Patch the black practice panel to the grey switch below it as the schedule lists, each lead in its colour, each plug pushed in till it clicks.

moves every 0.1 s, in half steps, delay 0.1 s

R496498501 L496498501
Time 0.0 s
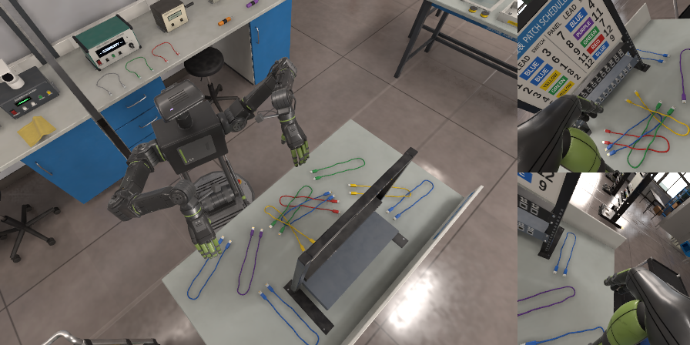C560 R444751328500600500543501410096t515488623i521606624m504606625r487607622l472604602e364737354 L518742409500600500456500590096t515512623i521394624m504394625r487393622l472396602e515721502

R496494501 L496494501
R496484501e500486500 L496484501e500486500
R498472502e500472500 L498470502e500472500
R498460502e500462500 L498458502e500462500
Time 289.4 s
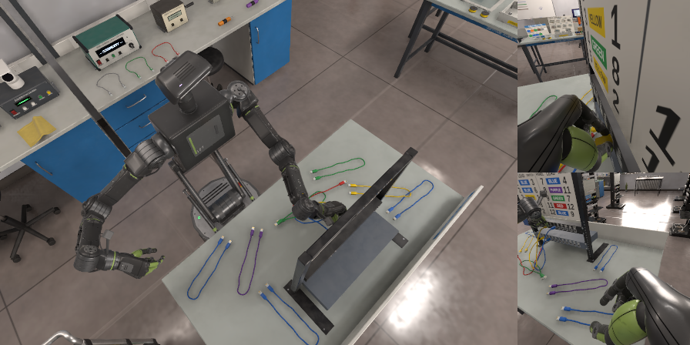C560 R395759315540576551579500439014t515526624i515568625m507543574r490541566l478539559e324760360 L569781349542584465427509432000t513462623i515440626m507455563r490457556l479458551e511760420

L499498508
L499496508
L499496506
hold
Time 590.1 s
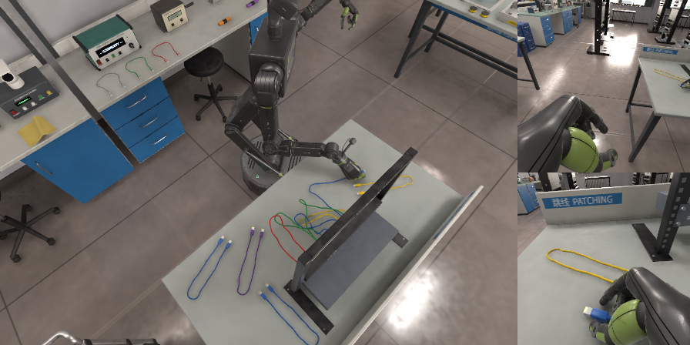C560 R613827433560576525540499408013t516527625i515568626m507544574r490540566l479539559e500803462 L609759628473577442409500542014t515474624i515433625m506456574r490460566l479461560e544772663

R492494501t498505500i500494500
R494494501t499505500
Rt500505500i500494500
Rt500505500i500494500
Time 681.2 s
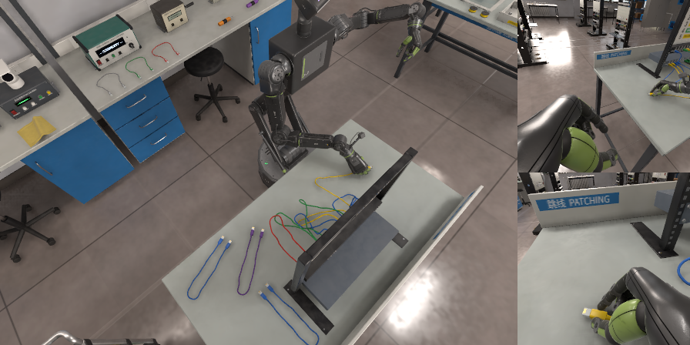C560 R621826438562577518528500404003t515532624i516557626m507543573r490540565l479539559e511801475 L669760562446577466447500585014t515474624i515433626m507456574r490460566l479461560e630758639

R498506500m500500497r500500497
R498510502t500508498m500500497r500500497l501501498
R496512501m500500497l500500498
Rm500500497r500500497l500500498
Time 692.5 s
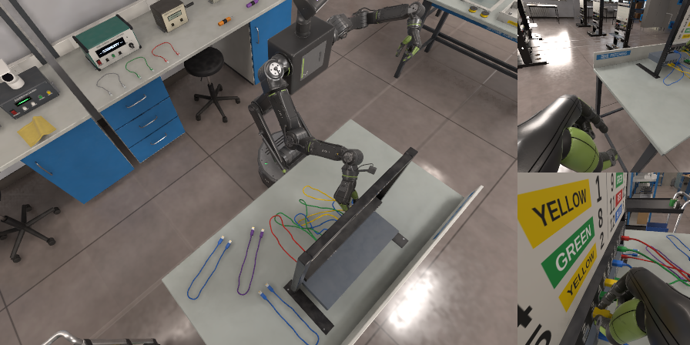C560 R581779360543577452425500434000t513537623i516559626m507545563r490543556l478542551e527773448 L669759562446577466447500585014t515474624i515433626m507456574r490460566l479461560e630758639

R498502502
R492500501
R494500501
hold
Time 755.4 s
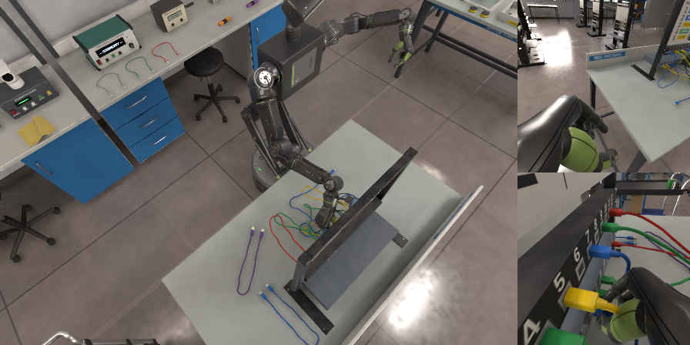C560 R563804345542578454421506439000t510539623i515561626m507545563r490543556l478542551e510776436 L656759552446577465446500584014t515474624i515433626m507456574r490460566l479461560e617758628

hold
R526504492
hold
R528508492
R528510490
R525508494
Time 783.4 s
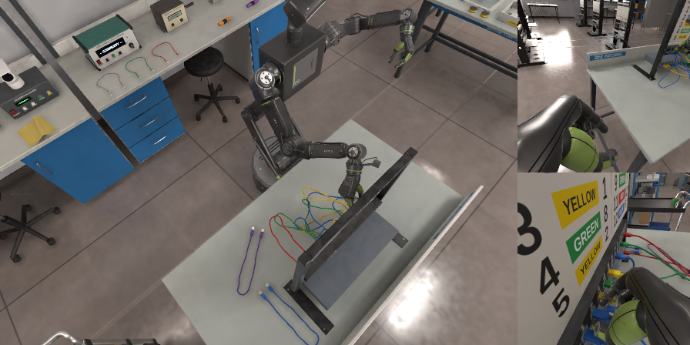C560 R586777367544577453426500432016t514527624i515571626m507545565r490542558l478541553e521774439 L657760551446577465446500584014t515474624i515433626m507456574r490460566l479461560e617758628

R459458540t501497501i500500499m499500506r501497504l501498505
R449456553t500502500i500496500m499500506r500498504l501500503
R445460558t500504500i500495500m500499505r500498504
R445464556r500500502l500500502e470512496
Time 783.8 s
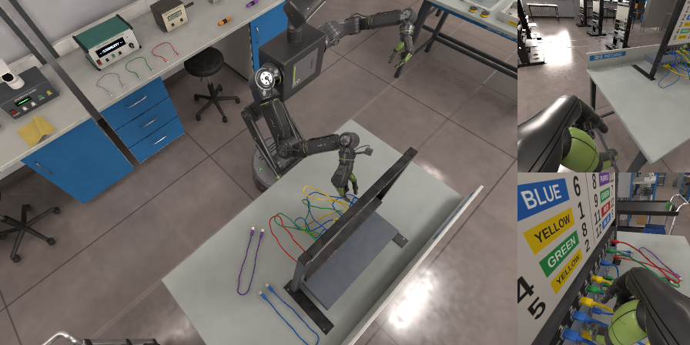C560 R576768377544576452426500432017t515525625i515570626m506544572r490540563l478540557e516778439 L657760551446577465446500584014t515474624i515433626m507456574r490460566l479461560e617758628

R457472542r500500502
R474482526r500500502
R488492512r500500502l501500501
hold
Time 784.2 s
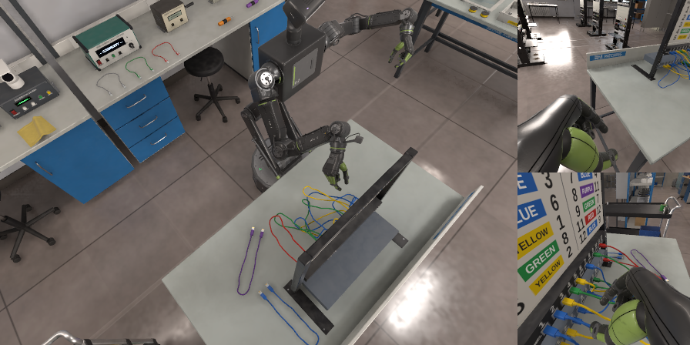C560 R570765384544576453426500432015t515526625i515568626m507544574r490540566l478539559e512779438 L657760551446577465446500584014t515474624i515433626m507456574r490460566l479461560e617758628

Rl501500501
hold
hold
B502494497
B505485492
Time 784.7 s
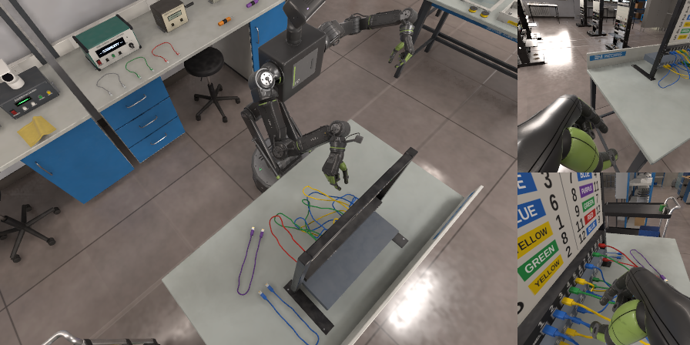C560 R570764384543576452426500433014t515526625i515568626m507544574r490540566l479539560e512779438 L657760551446576465446500584014t515474624i515433626m507456574r490460566l479461560e617758627

B509474486
B512463481
B514454476
B516447473
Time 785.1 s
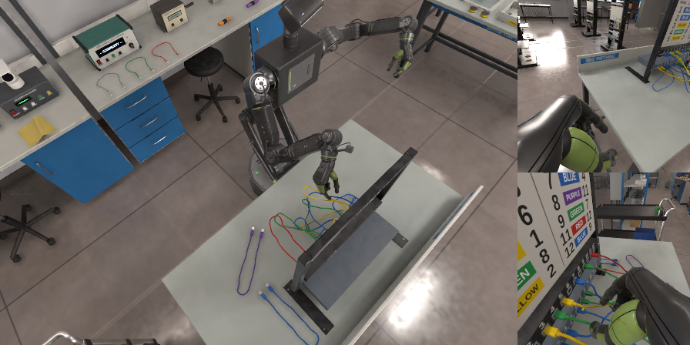C560 R553765367541577450423500437014t515526625i515568626m507544574r490540566l479539560e498779425 L649760530444577468451500587014t515474624i515433626m507456574r490460566l479461560e614758609

B518442470
R499496504 B519438468
B519437467
B519437467
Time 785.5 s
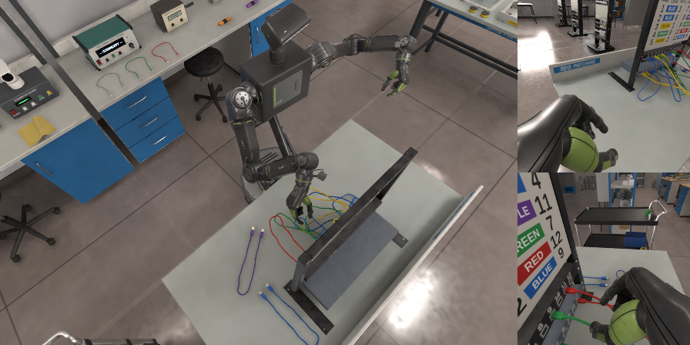C560 R522765342536577447417500444014t515526625i515568626m507544574r490540566l479539560e473779405 L633760494441577474459500591014t515474624i515433626m507456574r490460566l479461560e605758577

B518440468
B517444471
B515451475
B513459479
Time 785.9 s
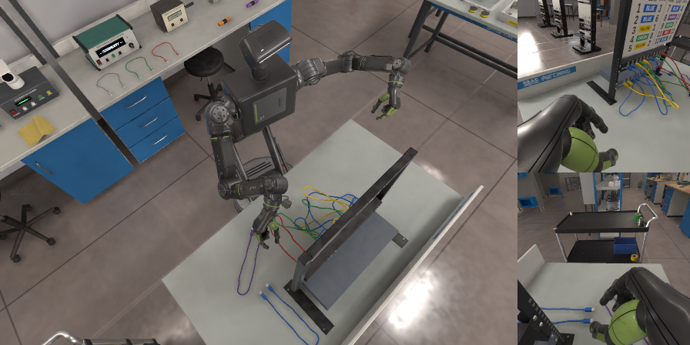C560 R491765321531577444412500452014t515526625i515568626m507544574r490540566l479539560e448779388 L615759463439577479467500595014t515474624i515433626m507456574r490460566l479461560e595758548

B510468483
B507478488
B503490494
hold
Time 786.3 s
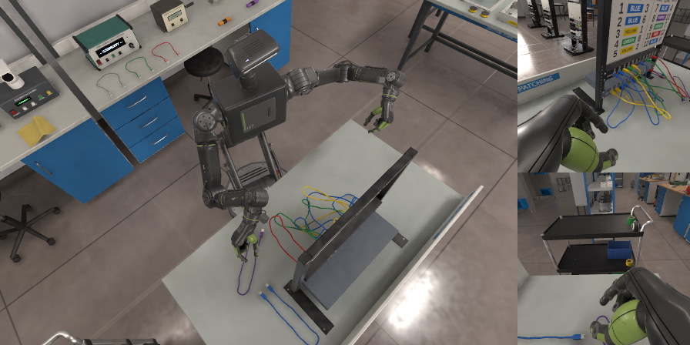C560 R477765313529577443411501455014t515526625i515568626m507544574r490540566l479539560e437779382 L606759450439577482471500596014t515474624i515433626m507456574r490460566l479461560e590758536

hold
hold
hold
hold
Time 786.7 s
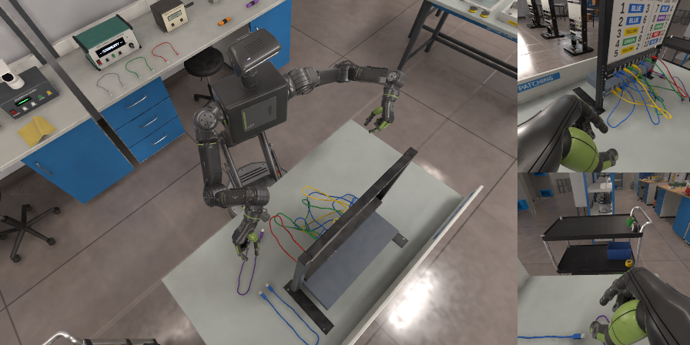C560 R479764314529576442411500455014t515526625i515568626m507544574r490540566l479539560e437779382 L608760451438576481471500596014t515474624i515433626m507456574r490460566l479461560e590758536

hold
hold
hold
hold
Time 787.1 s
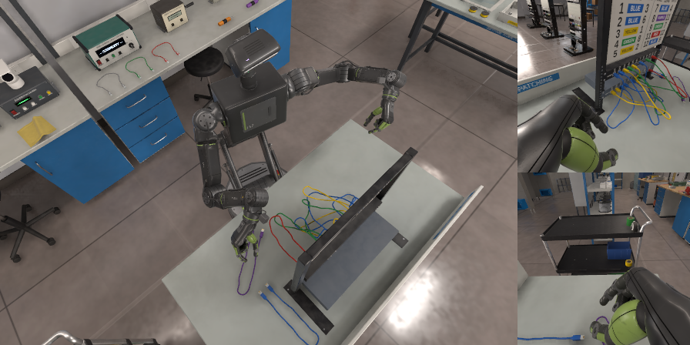C560 R478765314529577443411500455014t515526625i515568626m507544574r490540566l479539560e437779382 L607760451438577481471500596014t515474624i515433626m507456574r490460566l479461560e590758536

R496502501500494500500
R492508501500488500500
R490514502500480500500
R487520504500470500500
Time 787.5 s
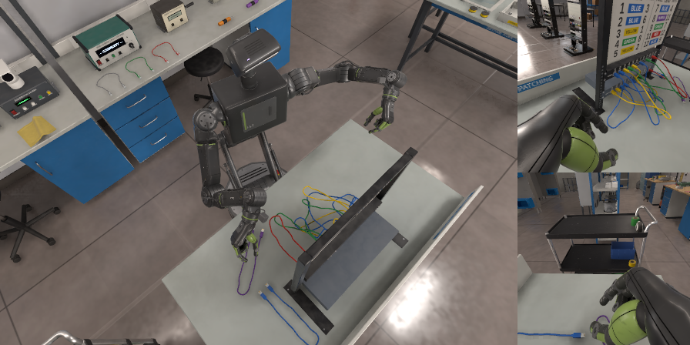C560 R478766314533577445415500448014t515526625i515568626m507544574r490540566l479539560e433781383 L607760451438577481471500596014t515474624i515433626m507456574r490460566l479461560e590758536

R487522506500464498500
R487524506500464498500
R487524506500464500500
R489524506500462500500e438512521
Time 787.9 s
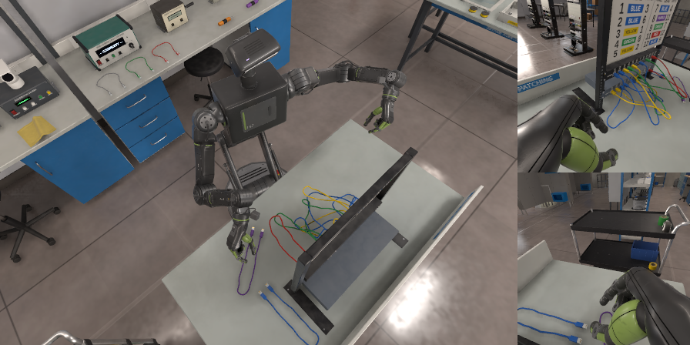C560 R476772315547577456432500427014t515526625i515568626m507544574r490540566l479539560e422786388 L607760451438577481471500596014t515474624i515433626m507456574r490460566l479461560e590758536

R489524506500462498500
R487524504500462498500
R487526504500462500500
R489526504500462500500
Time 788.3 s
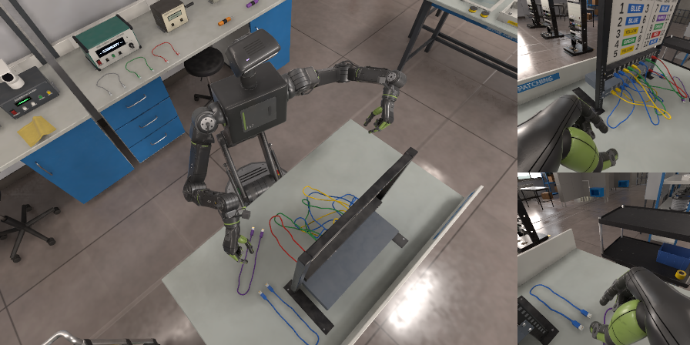C560 R474778317557577471455500411014t515526625i515568626m507544574r490540566l479539560e410787393 L607760451438577481471500596014t515474624i515433626m507456574r490460566l479461560e590758536

R489524504500464500500
R489524504500464498500
R489526506500462498500
R489526506500462500500
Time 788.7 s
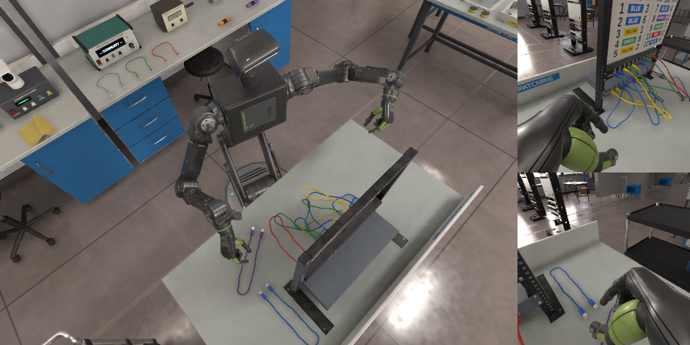C560 R473783319563577488482500402014t515526625i515568626m507544574r490540566l479539560e400786397 L607760451438577481471500596014t515474624i515433626m507456574r490460566l479461560e590758536

R489524504500462500500
R493526505500462498500
R495526507500464498500
R499526510500464500500
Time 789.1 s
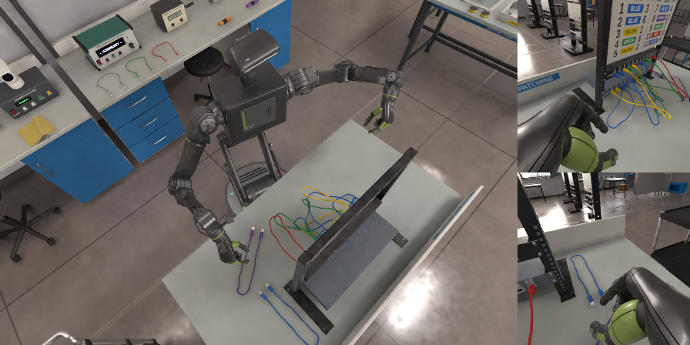C560 R472789320564576506510500400014t515526625i515568626m507544574r490540566l479539560e394783398 L607760451438577481471500596014t515474624i515433626m507456574r490460566l479461560e590758536

R500528512500462500500
R500528512500462498500
R500528512500462500500
R502526512500462500500
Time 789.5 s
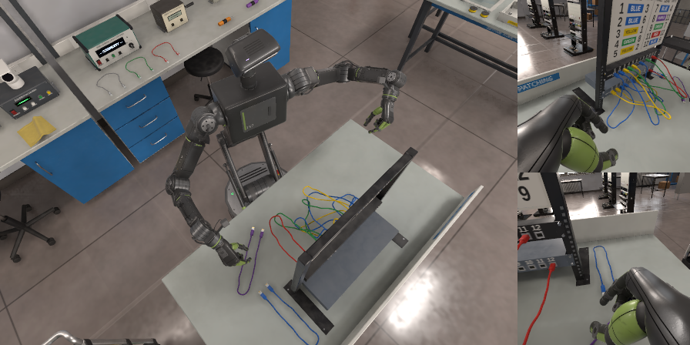C560 R472796323560577524537500407014t515526625i515568626m507544574r490540566l479539560e394781396 L607760451438577481471500596014t515474624i515433626m507456574r490460566l479461560e590758536

R502528512500462500500
R502528512500462500500
R502526512500462498500
R502528514500462498500
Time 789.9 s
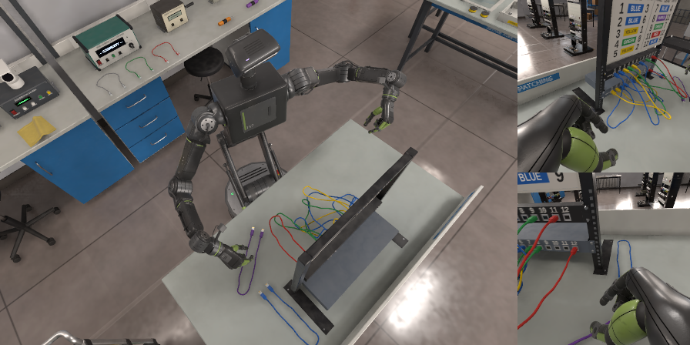C560 R473802326551576540561500421014t515526625i515568626m507544574r490540566l479539560e399781392 L607760451438577481471500596014t515474624i515433626m507456574r490460566l479461560e590758536

R504528515500462500500
R506528517500464500500
R507528521500464500500
R512530530500462500500
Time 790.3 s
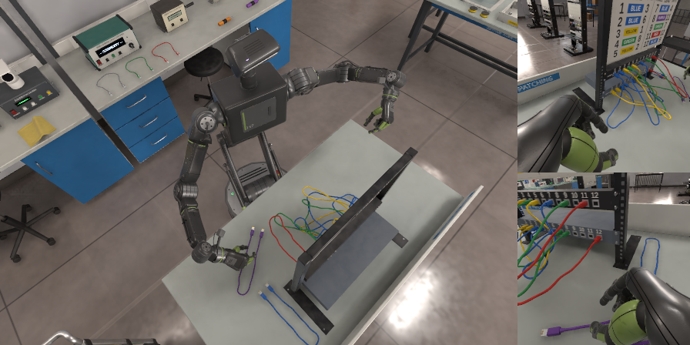C560 R474809330538576552581500441014t515526625i515568626m507544574r490540566l479539560e406780387 L607760451438577481471500596014t515474624i515433626m507456574r490460566l479461560e590758536

R515530535500462500500
R517530537500462500500
R517530537500464500500
R515526535500468500500
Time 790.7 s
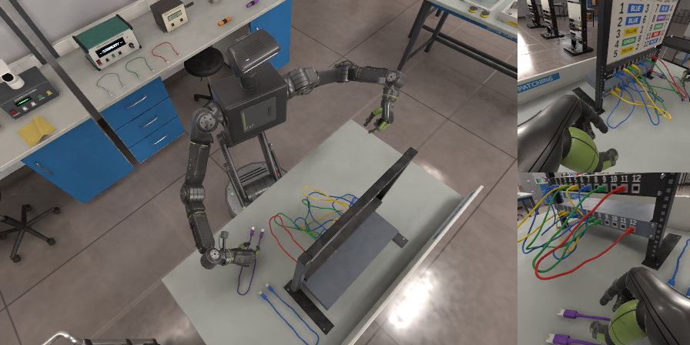C560 R477816338522576561594500466014t515526625i515568626m507544574r490540566l479539560e414779384 L607760451438577481471500596014t515474624i515433626m507456574r490460566l479461560e590758536

R510520526500476500500
R506512517500484500500
R501504508
R500500502
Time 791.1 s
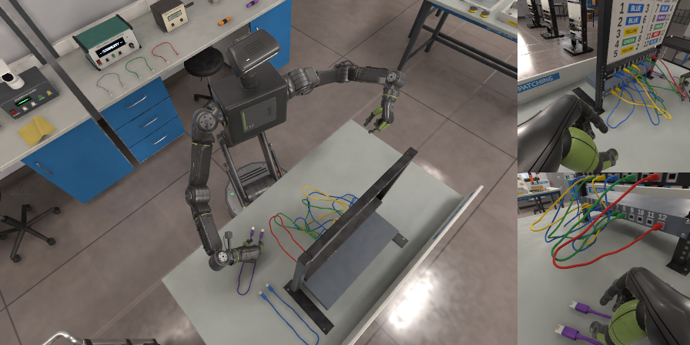C560 R479819342514576563598500478014t515526625i515568626m507544574r490540566l479539560e418779383 L607760451438577481471500596014t515474624i515433626m507456574r490460566l479461560e590758536

hold
hold
R506504513498502500500
R514512526498504500500
R520520539500506500500
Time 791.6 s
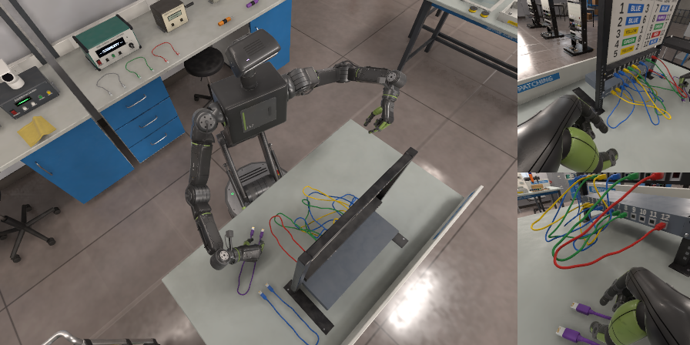C560 R481821345515577562597500477014t515526625i515568626m507544574r490540566l479539560e417782385 L607760451438577481471500596014t515474624i515433626m507456574r490460566l479461560e590758536

R525524546500508500500
R519528535
R509526520
R503520509500502498500
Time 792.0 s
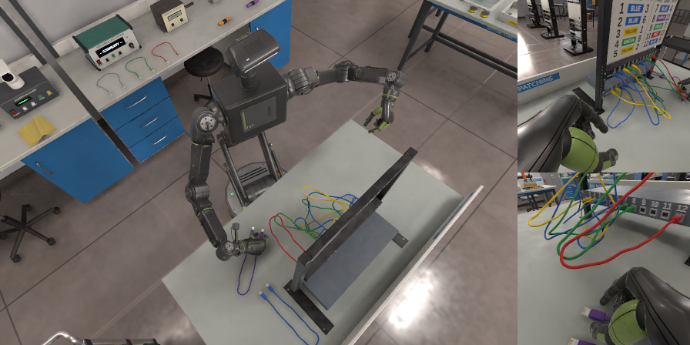C560 R485826352517577562596500473014t515526625i515568626m507544574r490540566l479539560e416787391 L607760451438577481471500596014t515474624i515433626m507456574r490460566l479461560e590758536

R500514502
R496510499
R496510501
hold
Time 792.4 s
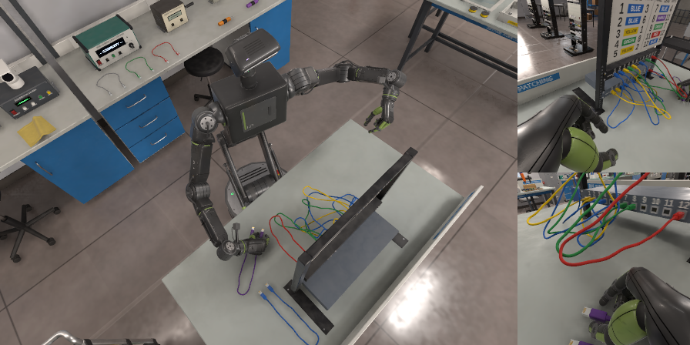C560 R486827352518577561596499473014t517526625i516567625m507544574r490540566l479539560e416787391 L607760451438577481471500596014t515474624i515433626m507456574r490460566l479461560e590758536

hold
R495504503t497500500
R493498503t497506500i499495500
Rt499506500i500495500
Rt499506500i500494500
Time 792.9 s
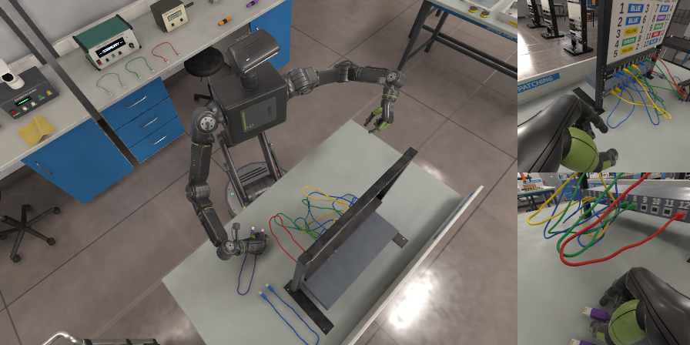C560 R485827352518577562596500473010t516529625i515564626m507544574r490540566l479539560e415787391 L607760451438577481471500596014t515474624i515433626m507456574r490460566l479461560e590758536

Rt500506500i501494500
Rt499506500i501494500
Rt499502499i500497499
Rt499506498i501494498m500500499r500501499l500500499
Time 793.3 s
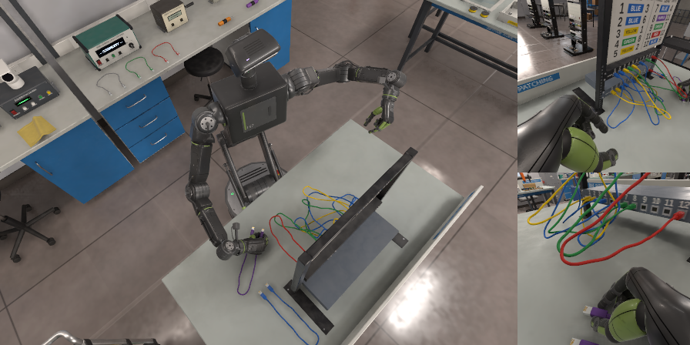C560 R485827352518577562596500472003t516533625i516560626m507544574r490540566l479539560e415787391 L607760451438577481471500596014t515474624i515433626m507456574r490460566l479461560e590758536

Rt499508497i501492497m500500497r500500497l500500497
Rt499506498i501495498
R498502500t499505499i500496499m500500497r500500497
R498504500m500500497r500500497l500500498
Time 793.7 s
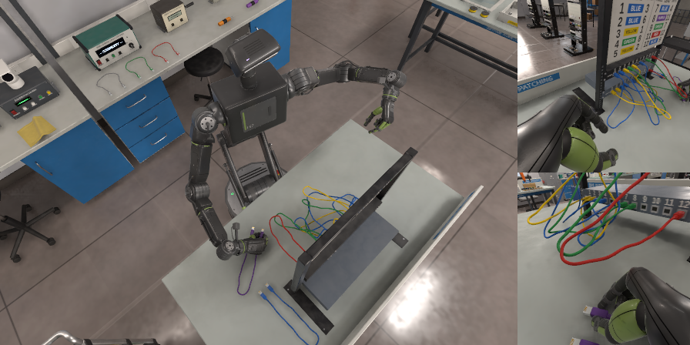C560 R485827352518577562596500472003t516534624i516559625m507544571r490540563l479540557e415787391 L607760451438577481471500596014t515474624i515433626m507456574r490460566l479461560e590758536

R498508502r500501498l500501498
R498512502
Ri501496499r500501499
Rt498507498i501495499m500500499r500501499
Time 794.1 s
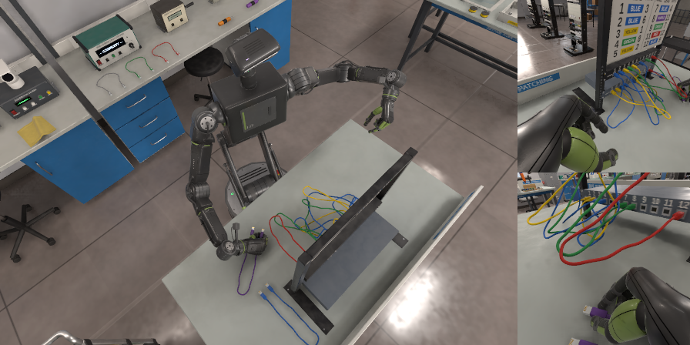C560 R485827352518577561596499472003t517533625i516558625m507544568r490541561l478541555e416787391 L607760451438577481471500596014t515474624i515433626m507456574r490460566l479461560e590758536

Rm500500498r500501498l500500499
Rt498508497i501494498m500500497l500500498
Rt498511496i501493497r499501498
R495506503t498516494i501488495
R495502503t498519493i502485494m500501498r500501498l500501499
Rt499517494i502484494r500501498l500501498
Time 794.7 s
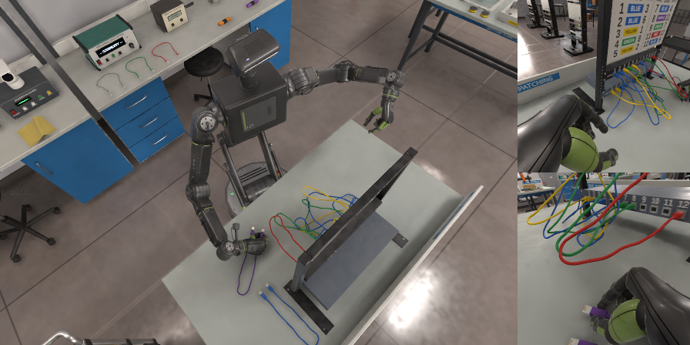C560 R485827352518577561596499472002t517535624i516558625m507544566r490542558l478541553e415787391 L607760451438577481471500596014t515474624i515433626m507456574r490460566l479461560e590758536

R496502501m500501498r500501498
hold
hold
R498492502
R496482501
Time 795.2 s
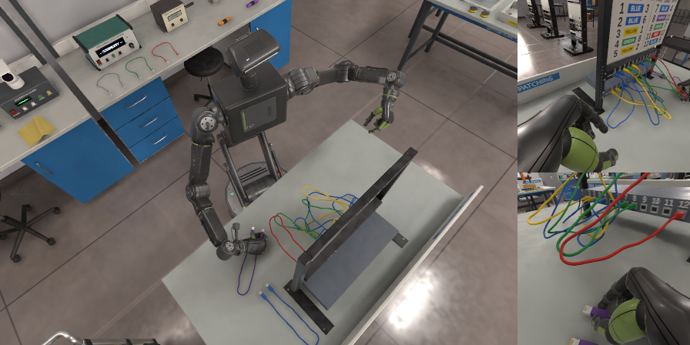C560 R485827352518577561596499472002t516535624i516558625m507545564r490543556l478542551e415787391 L607760451438577481471500596014t515474624i515433626m507456574r490460566l479461560e590758536

R496466499500502500500t500514496i502486495m500500499r500500499
R495456495500504500500t500509498i501491498
R486460486500512500500t500507498i501493498
R477472476500522500500t501507498
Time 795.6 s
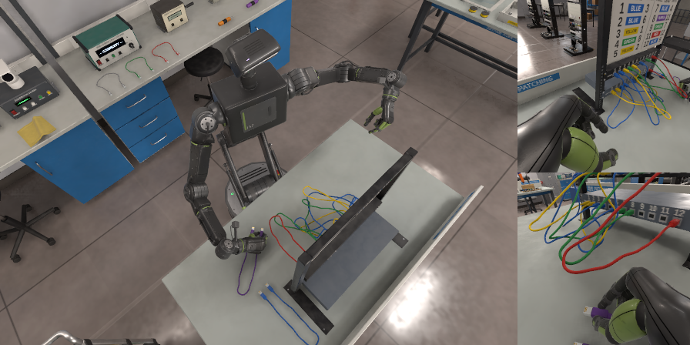C560 R485820351519577561595500470002t515535624i516559626m507545563r490543556l478542551e412786391 L607760451438577481471500596014t515474624i515433626m507456574r490460566l479461560e590758536

R472488470500530500500i501492497m500500501
R469496463500536500500r500500501
R469498463500538500500e463498519
R469498465500538500500
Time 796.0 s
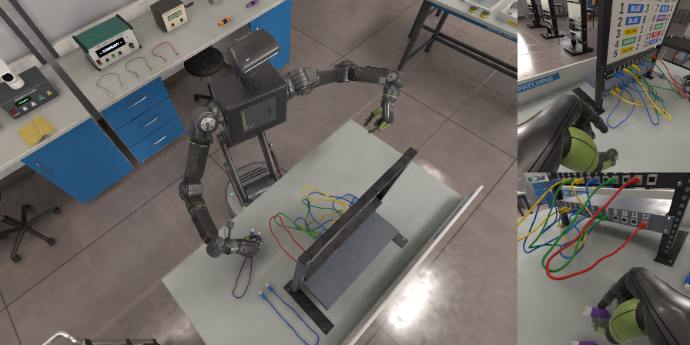C560 R479818344533577555586500448003t515535624i516559625m507545563r490543556l478542551e405786394 L607760451438577481471500596014t515474624i515433626m507456574r490460566l479461560e590758536

R474498472500536500500
R477500476498536500500
R481498479498538500500
R481498479500538500500
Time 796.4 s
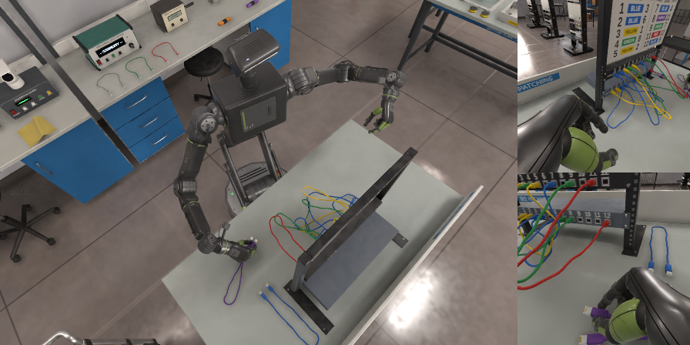C560 R475818337547577544568500427003t515535624i516559625m507545564r490543557l478542551e398787400 L607760451438577481471500596014t515474624i515433626m507456574r490460566l479461560e590758536

R481498479500538500500
R483498481500538500500
R483496481498538500500
R483496481498536500500
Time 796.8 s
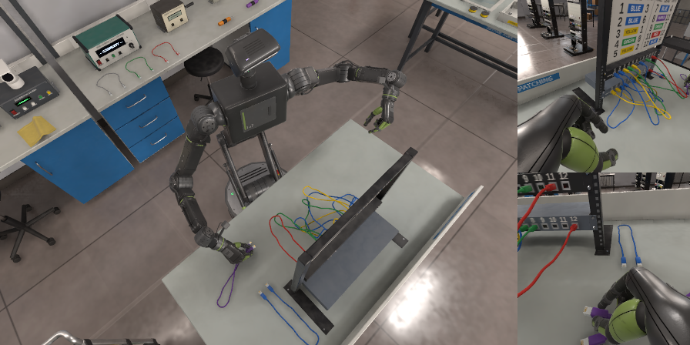C560 R472817332557577529545500411003t515535624i516559625m507545564r490543557l478542551e394788405 L607760451438577481471500596014t515474624i515433626m507456574r490460566l479461560e590758536

R483498479500538500500
R483498479500538500500
R483498479500538500500
R483498479500538500500
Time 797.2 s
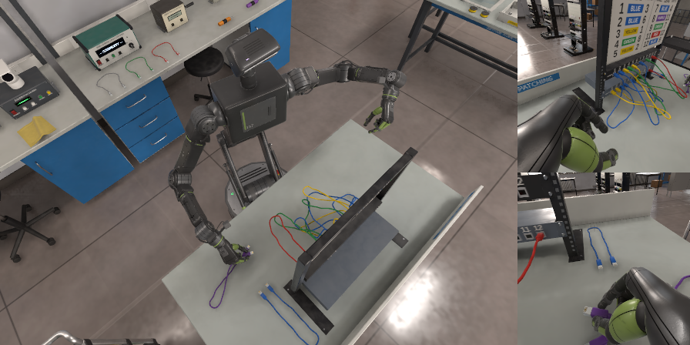C560 R468817327563577512519500402003t515535624i516559625m507545564r490543557l478542551e393790410 L607760451438577481471500596014t515474624i515433626m507456574r490460566l479461560e590758536

R485498481500538500500t502509498
R485498481500538500500t502508498
R486498484500538500500
R486498484500538502500i501491497
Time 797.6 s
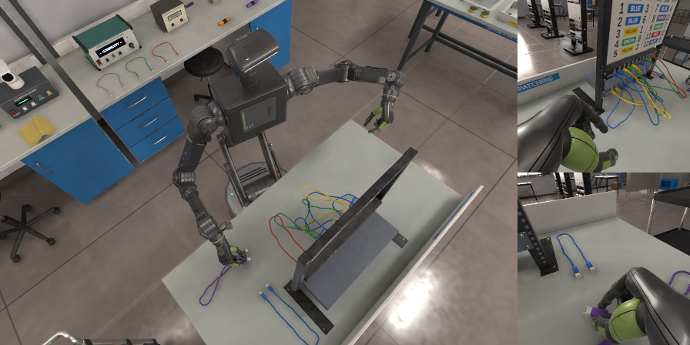C560 R465817322564576494490500400003t516535624i516559625m507545564r490543557l478542551e398796415 L607760451438577481471500596014t515474624i515433626m507456574r490460566l479461560e590758536

R486500484500538502500
R489500482500538500500
R489500482500536500500t502510497i502490497r500500499
R489498482500536502500t502512496i502488496m500500499
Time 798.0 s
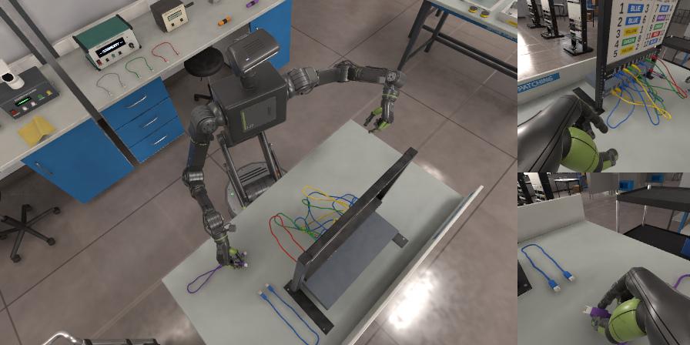C560 R462817318560576476463500407003t516535624i516559625m507545564r490543557l478542551e409801418 L607760451438577481471500596014t515474624i515433626m507456574r490460566l479461560e590758536

R489498482500538502500t502510497i502490497
R489498482498538500500t501512496i501488496
R486500484500538500500t501510497i501490497
R488500484500538502500t501508498i501491498e546504493
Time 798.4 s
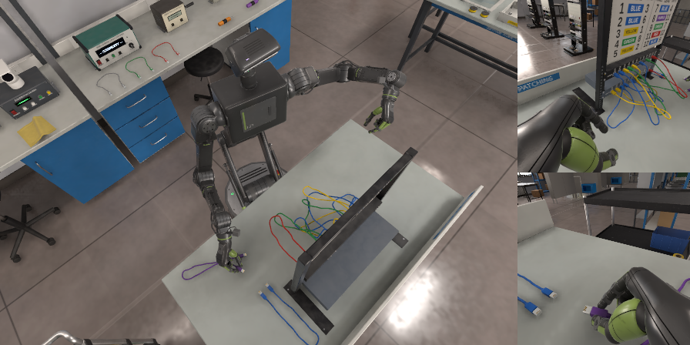C560 R460817313552576461439500421002t516535624i516559625m507545563r490543556l478542551e421805419 L607760451438577481471500596014t515474624i515433626m507456574r490460566l479461560e590758536

R489500482500538502500t501509497i502489497e533498483
R489498480500538500500t501508498i502491497e524494475
R489498480500538500500t501507498i501492497e523490471
R489498480500538500500e519488467
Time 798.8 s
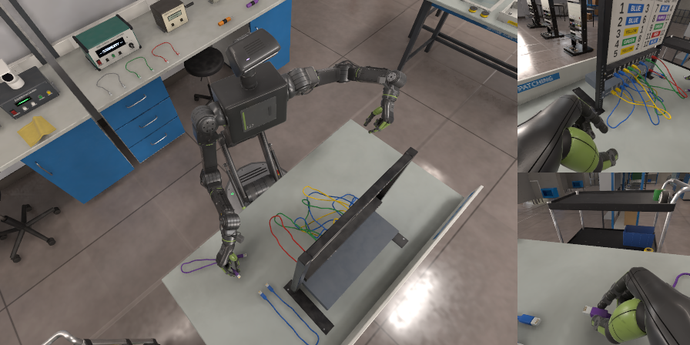C560 R457817309538576448419500441002t516535624i516559626m507545563r490543556l478542551e427803414 L607760451438577481471500596014t515474624i515433626m507456574r490460566l479461560e590758536

R487498478500536500500m499500501e522484463
R487498476500536502500e521480457
R490498474500538502500e523476455
R488498474500538500500e533474456
